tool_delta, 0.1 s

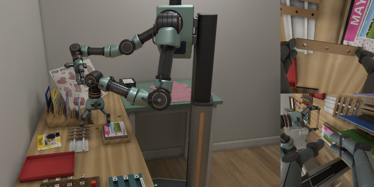R -334 424 1430, 27 60 -75, -34 79 51, 10, tips 0 -14 146, 12 13 147, -12 13 146. L -220 566 1156, -3 100 0, 96 3 29, 108, tips 0 61 146, 12 -61 147, -12 -67 147. Base. Camera 668, 0 33 94, 100 1 0

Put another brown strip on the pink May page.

R500500500500500500499t500501500i500500500m500500500 L487556491499500500485t500493501i500509501m500500500 B500500500
